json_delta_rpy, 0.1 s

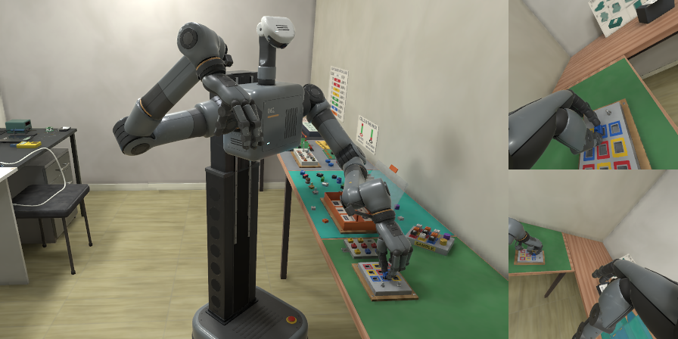R 354 -459 434, 0 0 -100, 100 0 0, 96, tips 17 -13 122, 29 106 123, 6 107 125, -18 107 121. L 618 -130 41, 3 -3 -100, -92 40 -4, 2, tips 16 -33 124, 25 -60 125, 6 -44 68, -13 -41 61. Base. Camera 918 -1036 644, -62 71 -34, 74 67 2

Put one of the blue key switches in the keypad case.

{"left": {"position": {"x": 0.1, "y": 0.2, "z": 0.5}, "grip": 0.00}}
